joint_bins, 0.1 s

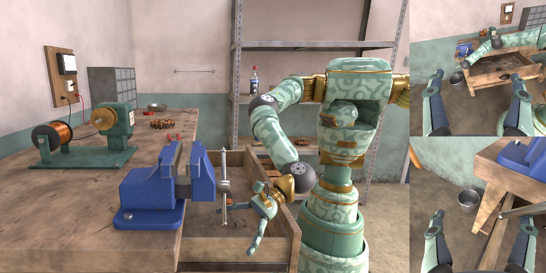R joints 86 27 -110 61 -152 70 5, 602 -272 864, 61 -63 -49, -63 -76 20, 83, tips 0 -50 96, 0 57 93. L joints 47 33 11 125 -72 88 -111, 332 124 1152, 21 -96 -21, -97 -18 -17, 83, tips 0 50 96, 0 -49 97. Torso joints 338. Camera 992 -190 1162, -90 -33 -27, -34 94 0

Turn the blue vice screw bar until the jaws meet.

129 126 129 124 129 127 125 238 128 128 128 128 127 129 128 128 128 128 128 128 128 255 128 128 128 128 128 128 128
